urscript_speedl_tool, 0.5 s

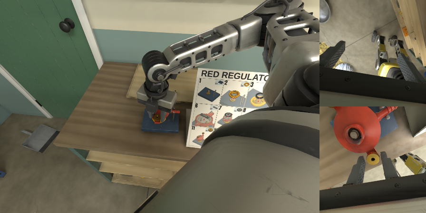R -10 420 298, 0 100 0, 92 0 -39, 34. L -375 94 -65, 0 100 0, 76 0 65, 110. Base. Head -41 51. Camera 1342, 0 77 63, 100 0 0

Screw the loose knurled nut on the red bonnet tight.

speedl(in_tool([0.000, 0.001, 0.001, 0.00, 0.00, -2.18]), a=5) # right
rq_move(177) # right
speedl(in_tool([0.000, 0.000, 0.000, 0.00, 0.00, 0.00]), a=5) # left
rq_move(0) # left
set_base([0.000, 0.000, 0.000])
set_head([0.00, 0.00])
